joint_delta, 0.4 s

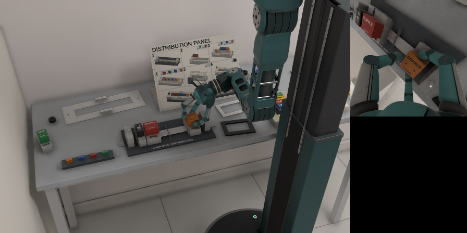R joints 95 -3 89 72 -94 84, 239 -274 67, 54 0 -84, -84 -1 -54, 45, tips 0 -27 150, 28 16 151, -29 17 151. Torso joints 834. Base. Camera 640 970 1159, -20 -74 -64, -96 28 -2

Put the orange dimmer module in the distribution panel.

R503499508501496505505t500491502i502501502m499501501 B500500500
